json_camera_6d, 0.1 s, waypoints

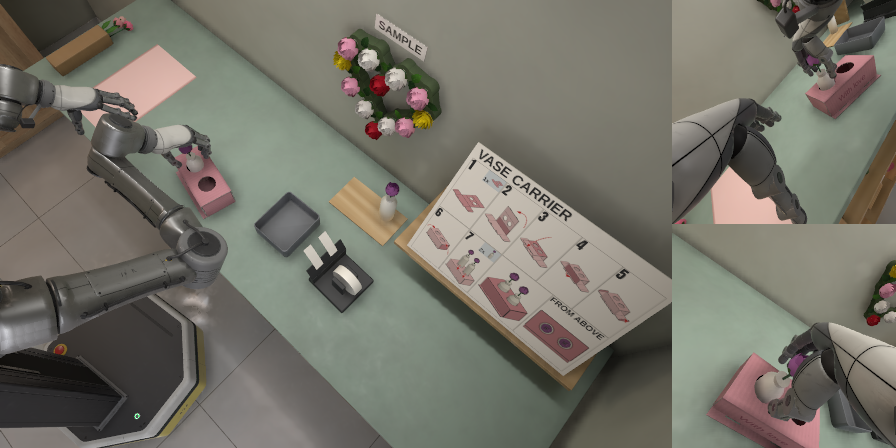R -394 -184 1192, 7 41 91, 82 -54 18, 56, tips 13 15 134, 25 86 135, 6 87 135, -11 87 131. L -620 -267 1196, 9 37 92, -93 36 -5, 104, tips 8 19 130, 26 -127 128, 6 -132 132, -14 -129 126. Base. Camera 1930, 0 -40 -91
{"right": {"position": [-0.394, -0.184, 1.192], "rotation": [-0.561, -0.736, 0.380, 0.825, -0.538, 0.176], "gripper": 0.056, "thumb": [0.013, 0.015, 0.134], "index": [0.025, 0.086, 0.135], "middle": [0.006, 0.087, 0.135], "ring": [-0.011, 0.087, 0.131]}, "left": {"position": [-0.620, -0.267, 1.196], "rotation": [0.348, 0.857, -0.380, -0.933, 0.357, -0.048], "gripper": 0.104, "thumb": [0.008, 0.019, 0.130], "index": [0.026, -0.127, 0.128], "middle": [0.006, -0.132, 0.132], "ring": [-0.014, -0.129, 0.126]}, "base": [0.000, 0.000, 0.000]}

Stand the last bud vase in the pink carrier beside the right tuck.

{"right": {"position": [-0.394, -0.187, 1.186], "rotation": [-0.561, -0.735, 0.380, 0.825, -0.538, 0.176], "gripper": 0.056, "thumb": [0.013, 0.015, 0.134], "index": [0.025, 0.086, 0.135], "middle": [0.006, 0.087, 0.135], "ring": [-0.011, 0.087, 0.131]}, "left": {"position": [-0.620, -0.267, 1.196], "rotation": [0.348, 0.857, -0.379, -0.933, 0.357, -0.048], "gripper": 0.103, "thumb": [0.008, 0.019, 0.130], "index": [0.026, -0.129, 0.128], "middle": [0.006, -0.132, 0.132], "ring": [-0.014, -0.129, 0.126]}, "base": [0.000, 0.000, 0.000]}
